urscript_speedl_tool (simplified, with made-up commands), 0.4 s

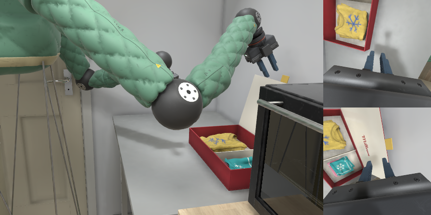R 403 141 1060, 54 83 17, 81 -56 18, 30. L 61 329 1198, 29 95 -12, -94 26 -21, 18. Base. Camera 506, 0 26 97, 100 -1 0

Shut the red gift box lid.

right: speedl(in_tool([0.045, 0.072, 0.045, -0.06, -0.07, 0.01]), a=5)
right: rq_move(185)
left: speedl(in_tool([-0.001, 0.000, 0.000, 0.00, 0.00, 0.00]), a=5)
left: rq_move(213)
set_base([0.000, 0.000, 0.000])
